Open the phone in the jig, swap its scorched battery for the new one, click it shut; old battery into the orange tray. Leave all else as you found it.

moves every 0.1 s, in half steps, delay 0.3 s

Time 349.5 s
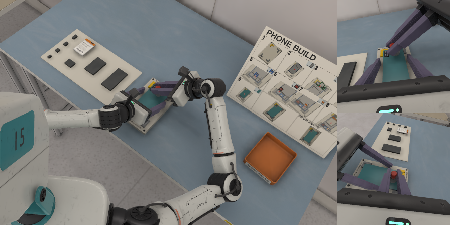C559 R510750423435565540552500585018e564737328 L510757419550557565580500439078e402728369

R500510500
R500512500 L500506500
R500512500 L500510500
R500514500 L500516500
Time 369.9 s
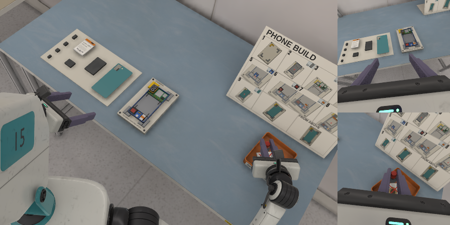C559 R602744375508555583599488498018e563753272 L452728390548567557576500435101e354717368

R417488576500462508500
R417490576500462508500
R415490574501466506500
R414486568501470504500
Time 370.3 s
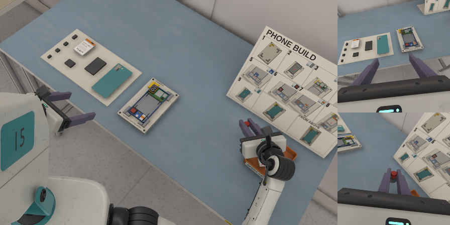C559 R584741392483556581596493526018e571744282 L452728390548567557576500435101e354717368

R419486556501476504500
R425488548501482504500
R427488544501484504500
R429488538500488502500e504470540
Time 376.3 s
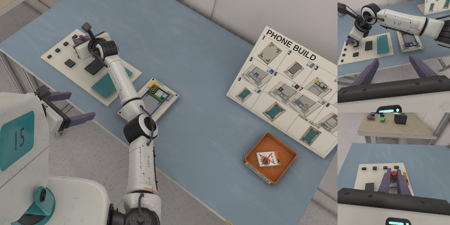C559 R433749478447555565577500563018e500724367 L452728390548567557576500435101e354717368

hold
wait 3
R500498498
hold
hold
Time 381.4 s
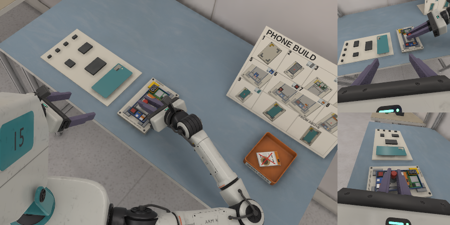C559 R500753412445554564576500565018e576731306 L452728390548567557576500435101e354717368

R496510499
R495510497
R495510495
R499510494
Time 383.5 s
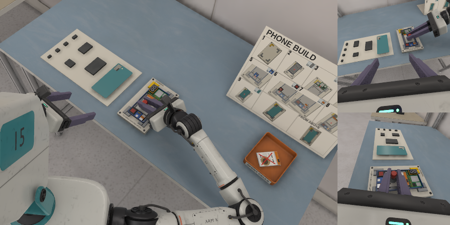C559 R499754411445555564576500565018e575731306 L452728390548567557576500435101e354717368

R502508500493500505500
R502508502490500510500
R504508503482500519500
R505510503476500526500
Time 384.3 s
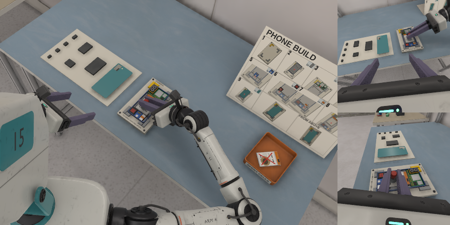C559 R500753412435552555573524564018e574733308 L452728390548567557576500435101e354717368

R498486500503502495500
R498476500511500488500
R496474497517500479500
R495480495519500475500
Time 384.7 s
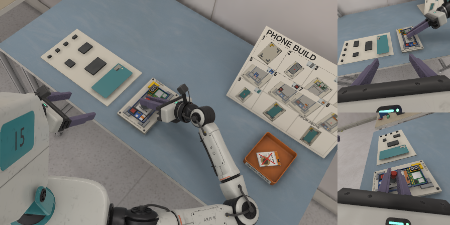C559 R501752412432552552572532562018e574734309 L452729390548567557576500435101e354717368

R496488497513500484500
hold
hold
hold
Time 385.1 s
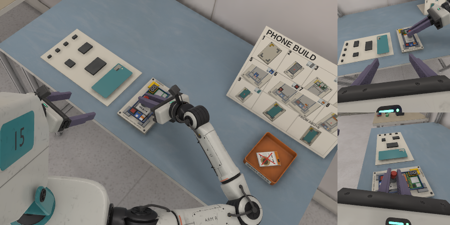C559 R500747412440554559575514564018e575730309 L452728390548567557576500435101e354717368

R487500512
R470502528502502498500
R449506549505502495500
R432506563506502493500
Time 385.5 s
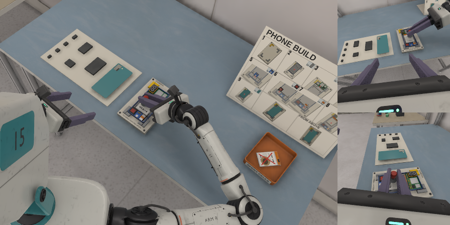C559 R499747413440554559575514564018e574731310 L452728390548567557576500435101e354717368

R424504572506504491500
R421504573508504491500
R424504572508504493500
R426506568506504493500
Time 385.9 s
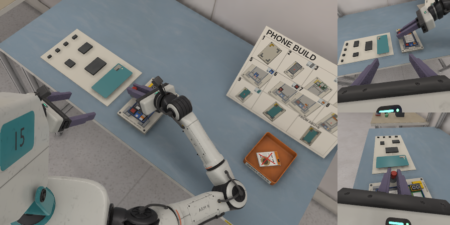C559 R485749426443555561577508564018e564739327 L452728390548567557576500435101e354717368

R442504553505502495500
R462502537505502497500
R484502517
R495500505
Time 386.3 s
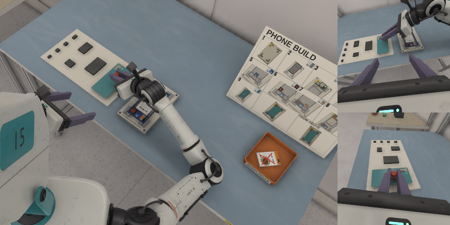C559 R469749440447555564578501563018e549742343 L452729390548567557576500435101e354717368

hold
hold
R500512500
R500526500
R500530500
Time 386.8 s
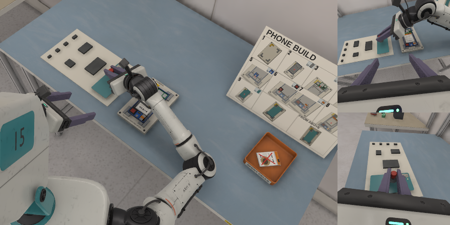C559 R467750442448555566578500562018e547742345 L452728390548567557576500435101e354717368

R500528500
R500522500
R500518500
R500512500
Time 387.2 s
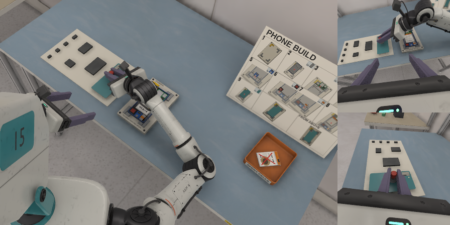C559 R467755442448554566578500562018e547745343 L452728390548567557576500435101e354717368

hold
R500508500
R500502500
R500492500
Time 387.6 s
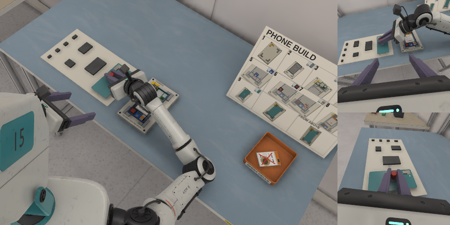C559 R467756442447554566578500562018e547745343 L452728390548567557576500435101e354717368

R500482500
R500472500
R500468500
R500468500
R500476500
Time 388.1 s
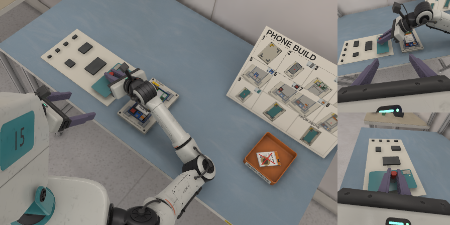C559 R467754442448555565578500562018e547744344 L452728390548567557576500435101e354717368

R500486500
hold
hold
R500500500
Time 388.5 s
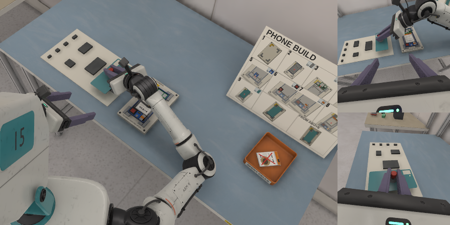C559 R467748442448555565578500562018e547742346 L452728390548567557576500435101e354717368

R502500498 L502502500500500500489
R512498490 L516506501500502500500
R526498481 L535512501500504498463
R548498467 L559522502502504498500
R565498454 L579532502502506498460
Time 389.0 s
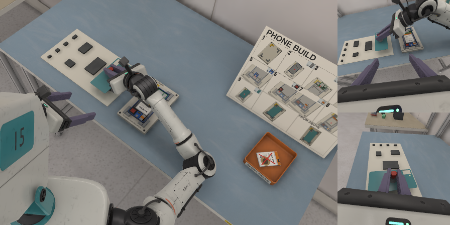C559 R468748441448555566578500562018e548741345 L453729390549567556576500435101e355717369

R574498448 L591534503502508498470
R575498446 L591536503502508498463
R575496444500498500500 L591536503502508498500
R575496444 L587534504503508496485
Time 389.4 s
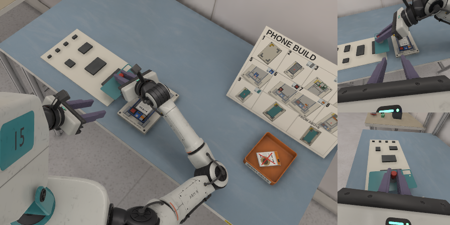C559 R481747432448554566579500562018e559740334 L469735391552566555573500431036e367720372

R572500448 L567526502501508496500
R565504454498498500500 L543516501
R541514472 L520506500
R514522491 L506502501
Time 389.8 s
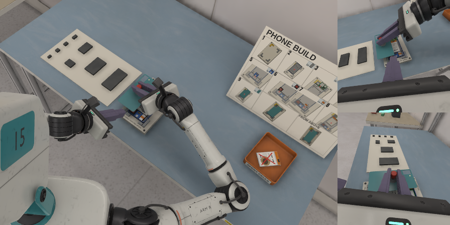C559 R498747420448554566578500562018e572734316 L487742392556565552569500427000e381724372

R502518500
hold
hold
hold
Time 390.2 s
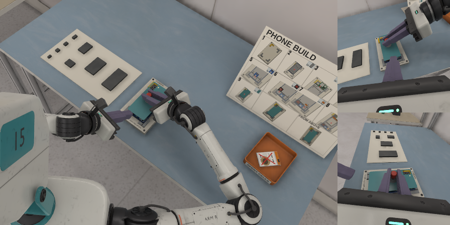C559 R503750417447555565578500563018e575731309 L490743392556564552568500427000e382724372

R500504498
R501508496
R500510498
R500510500
R500510500
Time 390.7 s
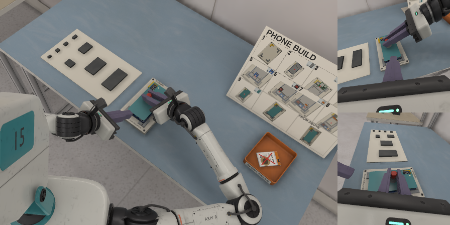C559 R503751416447555565578500563018e575731309 L490743392556564552568500427000e382724372

R500510500
R500508500497500505500
R502508500490500510500
R504508503482500519500
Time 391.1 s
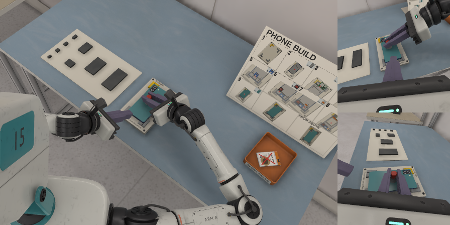C559 R503753416447555565578500563018e575731308 L490743392556564552568500427000e382724372

R505510503476502526500
R505510503473500529500
R505510503473500529500
R504504503482500519500
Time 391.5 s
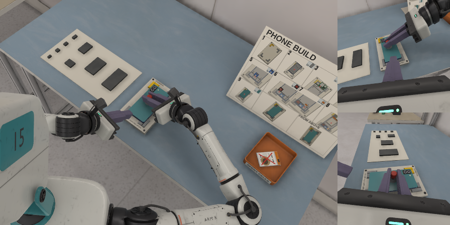C559 R503752417441554561577513563018e574733310 L489743392556564552568500427000e382724372

R500496500
R498486498504502493500
R498476498511502486500
R496474497516500481500
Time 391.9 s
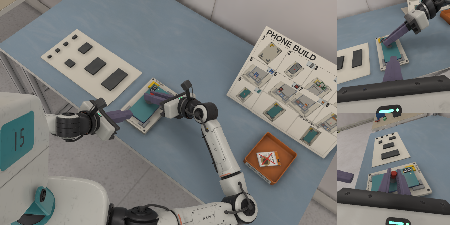C559 R504752417432551553573534559018e573735312 L490743392556564552568500427000e382725372

R495478497519498477500
R496488497513500484500
R498496500505500495500
R500500500
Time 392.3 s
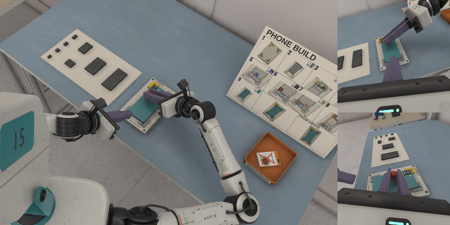C559 R504747417439554558576520561018e574731311 L490743392556564552568500427000e382724372

hold
R504498501 L502500500
R516496503500502498500 L509502508
R536494505501506496500 L516504520
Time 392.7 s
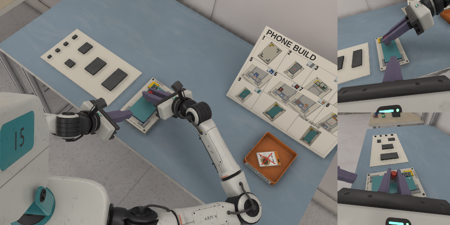C559 R503746417441554561577514562018e575730311 L490743392556564552568500427000e382724372

R563490509503510495500 L527508536
R587486512506512493500 L537510549
R598484512506514491500 L541510556
R598484510504514491500 L543510556
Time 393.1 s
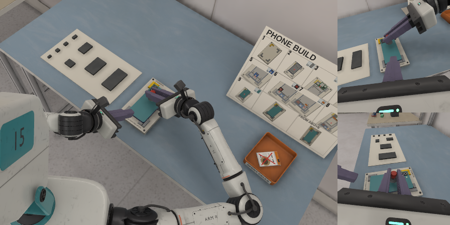C559 R509745417444555563579512560018e576728308 L492744395556564552568500427000e385724372

R596488502504514493500 L543512556
R594492491504514493500 L540514553
R590498478503512495500 L529520539
R584502469503510496500 L516526522
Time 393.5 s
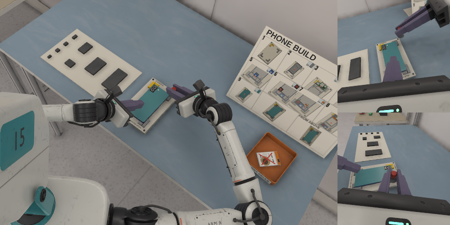C559 R530742420454555570585505552018e579719300 L501746407556565552568500427000e393724372

R578506459503510496500e492388443 L508526510
R578510449500512498500 L502520502
R580512439500512500500 L500516500
R577516434500510500500 L500516500
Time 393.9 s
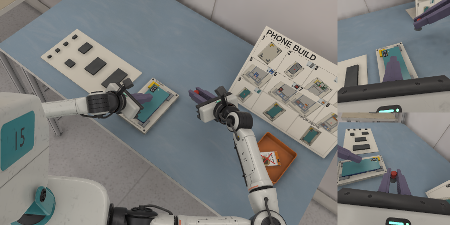C559 R549742415463555575590500544018e580697288 L507751414556564552568500427000e396725371

R573518436500508500500 L500516500
R573520436498508500500 L498514500
R573520434498510500500 L498514500
R568520437498508500500 L498522500500500502500
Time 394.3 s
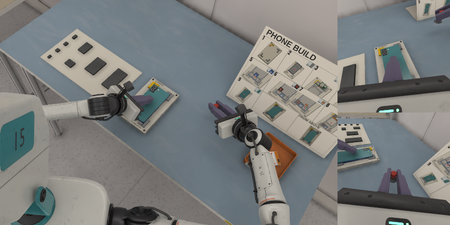C559 R567745401470554578593499536018e576690275 L507755414556564552568500427000e396727370

R553524454498506500500 L498528500
R534528472498504500500 L496534499
R517520489 L494542499
R506508499 L494546501
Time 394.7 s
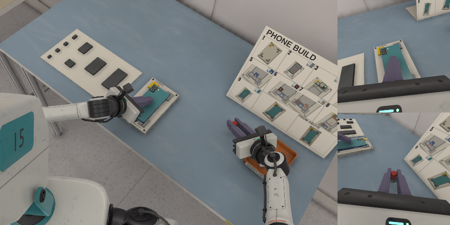C559 R582748387475555580595499530018e574689266 L507755414557563553568500426000e395728370

R502504502 L494546501
hold
hold
hold
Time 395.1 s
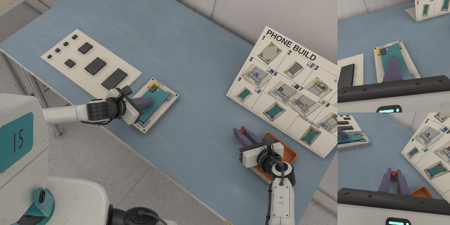C559 R585751385476555580596499529018e574690266 L507756414559560554568500426000e394730370

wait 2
R503504507
hold
R503504505
hold
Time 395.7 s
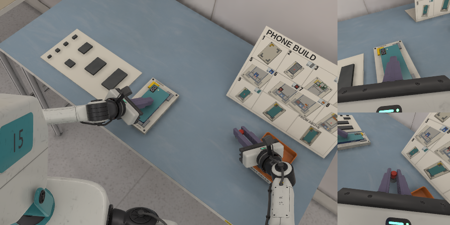C559 R585752385476555580596499529018e574690266 L507756414559560554567500426000e394730370

hold
R501512504 L495536503
R501520504 L495524503
R502524502 L497500504
R502524500 L494474499495500505521
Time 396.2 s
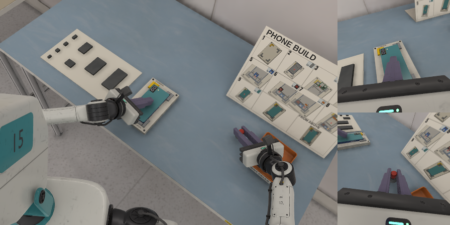C559 R585752385476555580596499529018e574691266 L507756414559561554568500426000e395730370

R500522500 L483452476e488468510
R500516500 L463448451500500502540
R500510500 L450454436500500502540
R500510500 L447458430498500500540
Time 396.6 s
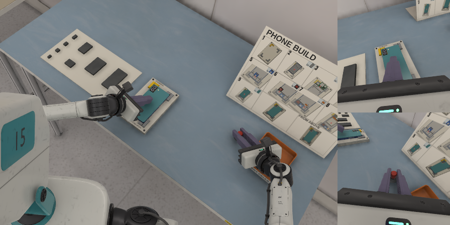C559 R586758385476555580596500529018e575693267 L505750412557564552568500426006e394725371

L446458427498500500524
R500504500 L447460432500500502513
L458470448
L472480466
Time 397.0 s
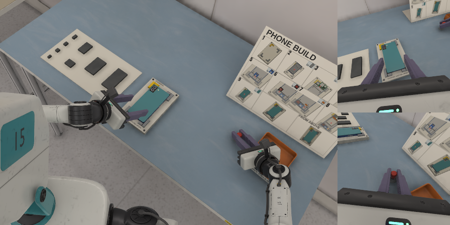C559 R586759385476555580596500529018e575693267 L494741397557564552568500426070e385722373

L487492483
hold
L500500500
hold
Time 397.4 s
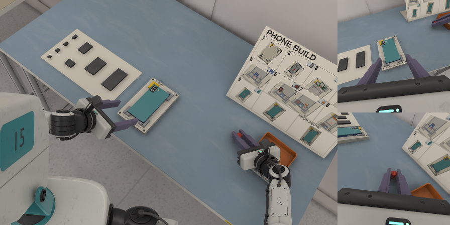C559 R586760385476555580596500529018e575694267 L487736389556564552568500426080e382720373

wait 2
R498502498
hold
R498500498
R498500498500500500500
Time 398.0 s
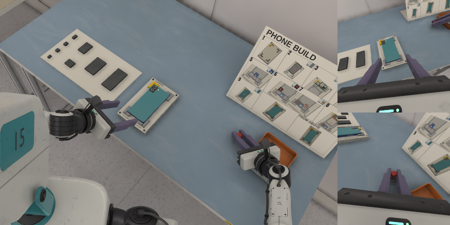C559 R586760385476555580596499529018e575693267 L487736389556564552568500426080e382720373

hold
hold
R500500500500500502540
R500498500500500500540
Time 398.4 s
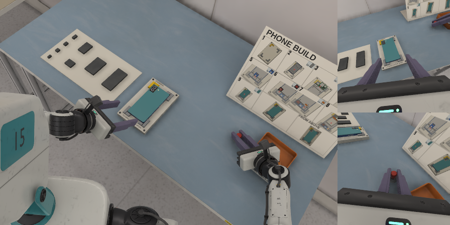C559 R585760385476555580596499529018e575693267 L487736389556564552568500426080e382720373

R500498500500500500540
R500498498500500500540
R504494493500500500526
R505488485500500500512
R508480471
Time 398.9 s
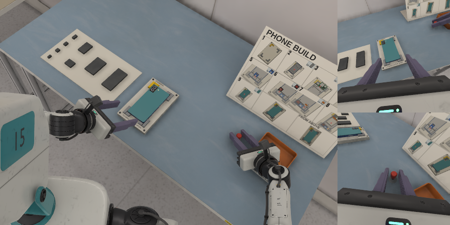C559 R585759385476555580596500529054e575693267 L487736389556564552568500426080e382720373

R513472460500500500506
R515464448
R516456442500500500510
R517450436
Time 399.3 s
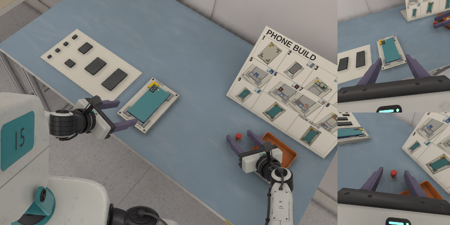C559 R587756380476555580596500529076e572691262 L488736389556564552568500426080e382720373

R517448436500498500504
R515458450
R510472470
R505488487
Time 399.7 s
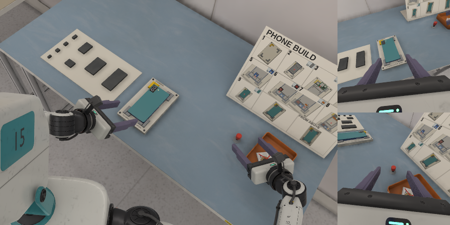C559 R591746367476555580596500529090e566686252 L487736389556564552568500426080e382720373

hold
R500500500
hold
hold
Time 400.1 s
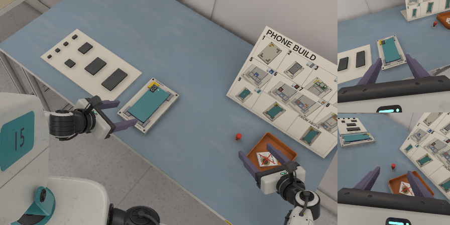C559 R592741361476555580596500529090e564684250 L487736389556564552568500426080e382720373

hold
hold
hold
hold
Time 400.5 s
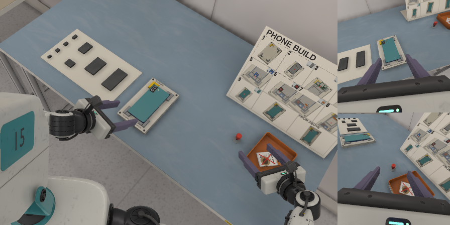C559 R592740361476555580596500529090e564684250 L487736389556564552568500426080e382720373

hold
hold
hold
hold
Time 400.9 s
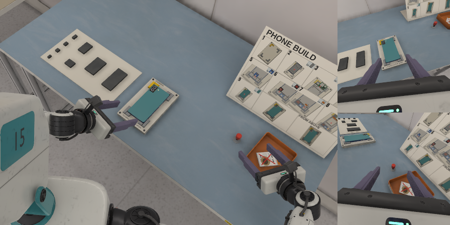C559 R592741361476555580596500529090e564684250 L487736389556564552568500426080e382720373

done
